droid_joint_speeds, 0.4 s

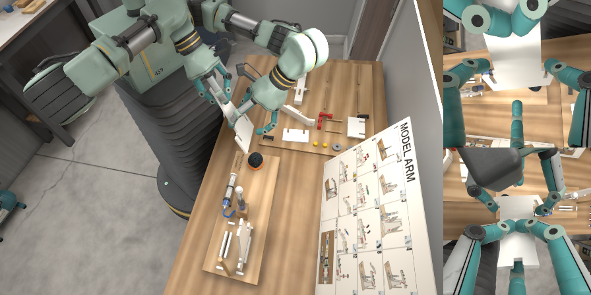R joints 119 24 -84 122 -122 109 -29, 435 -40 311, 46 8 -88, 7 -100 -6, 3, tips 0 -10 145, 7 1 144, -10 6 146. L joints 84 9 -51 70 -131 143 155, 489 -22 253, -39 -43 -82, -78 62 5, 82, tips 0 49 147, 42 -25 147, -42 -24 146. Torso joints 359. Base. Camera 839 -348 799, -49 33 -81, 69 71 -13

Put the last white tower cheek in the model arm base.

[0.00, 0.00, 0.00, 0.00, 0.00, 0.00, 0.00, 1.00, 0.003, 0.003, -0.002, 0.002, 0.002, 0.001, 0.000, 0.000, 0.000, 0.24, 0.03, -0.14, -0.28, 0.09, 0.10, -0.25, 0.42, 0.000, 0.000, 0.000, 0.000, 0.000, 0.000, 0.000, 0.000, 0.000, 0.000, 0.000, 0.000, 0.000]
